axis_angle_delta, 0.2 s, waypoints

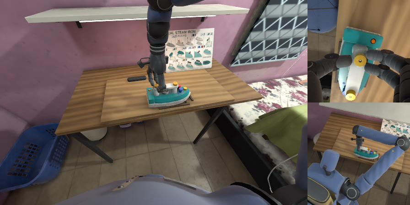R 555 6 134, 0 0 -100, 92 39 0, 24, tips 0 -24 158, 15 22 160, -15 22 160. Base. Head 3 48. Camera 134 0 480, 67 3 -74, 5 -100 0

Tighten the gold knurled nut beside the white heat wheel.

position: 0.1 0.0 0.0; rotation: 0.00 0.00 1.00 14.5; gripper: 2.5; thumb: 0.0 0.0 0.0; index: 0.0 0.0 0.0; middle: 0.0 0.1 0.0
base: 0.0 0.0 0.0
head: 0.0 -0.1
